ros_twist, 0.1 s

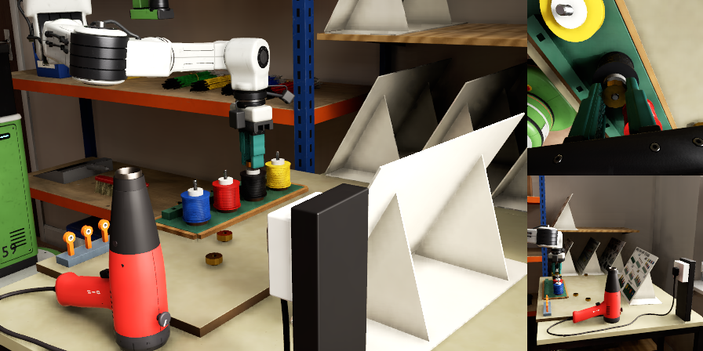R 722 172 113, 0 0 -100, 95 -31 0, 26. Base. Camera 1597 -909 484, -59 76 -28, 79 61 -3

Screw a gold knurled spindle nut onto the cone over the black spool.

twist: {linear: {x: 0.000, y: 0.000, z: 0.000}, angular: {x: 0.00, y: 0.00, z: -2.06}}
gripper: {position: 0.000}
cmd_vel: {linear: {x: 0.000, y: 0.000}, angular: {z: 0.00}}
